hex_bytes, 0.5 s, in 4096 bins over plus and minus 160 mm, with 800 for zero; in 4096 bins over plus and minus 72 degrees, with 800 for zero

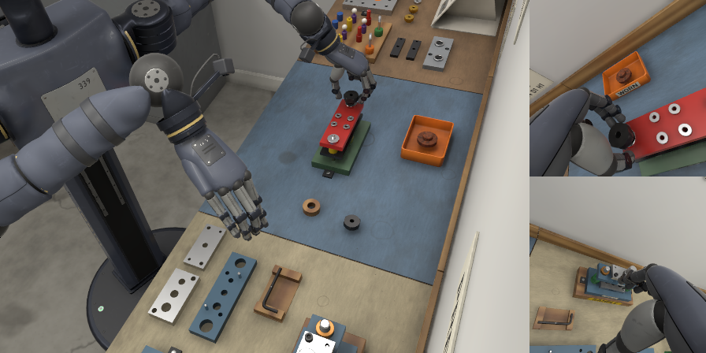R -107 602 487, 0 100 0, 68 0 -73, 96, tips 15 -12 123, 21 106 124, 4 106 125, -13 107 122, -28 104 102. L 131 800 960, 0 100 0, -97 0 26, 40, tips 15 -19 125, 24 -74 126, 6 -74 125, -10 -40 65, -21 -39 59. Camera 915, -7 74 66, 100 10 0

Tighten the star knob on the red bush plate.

7FF8008008008008000008008008008008008008008008008008008008008008007FD7F58028088061BE9998017E180080181880080081A800800800800800800800
